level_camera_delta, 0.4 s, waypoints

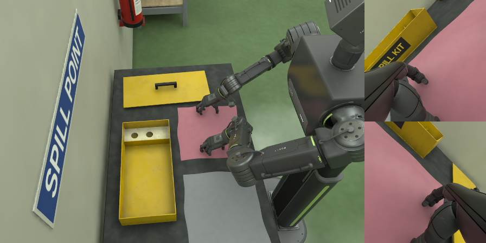R 130 1140 910, -2 100 -1, -100 -2 -6, 71, tips 12 -8 103, 18 69 105, 3 81 105, -10 52 102, -23 55 92. L 143 1140 702, -2 100 0, 100 2 5, 74, tips 12 8 103, 18 -71 105, 3 -86 105, -10 -53 102, -23 -55 92. Base. Camera 1152, 0 80 60, 100 -1 0

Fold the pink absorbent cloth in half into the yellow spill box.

R501503501500500499474t501520502i500493499m500495500r500517500l500516500 L500503500500500499474t501480503i500507500m500505501r500480500l500480500 B500500500
